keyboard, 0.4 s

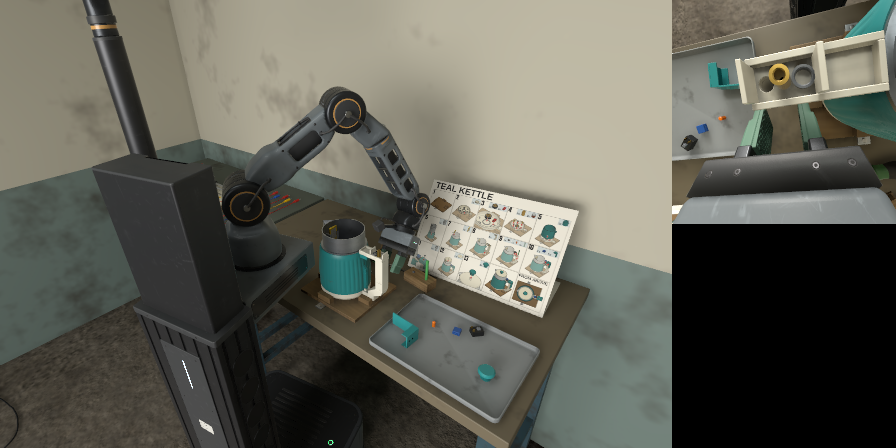R 116 607 866, -40 81 -43, -73 1 69, 34. Base. Camera 736, -3 47 88, 100 6 0

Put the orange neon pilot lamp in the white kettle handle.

> d33 r19 s7 i14 q4 l4 z4
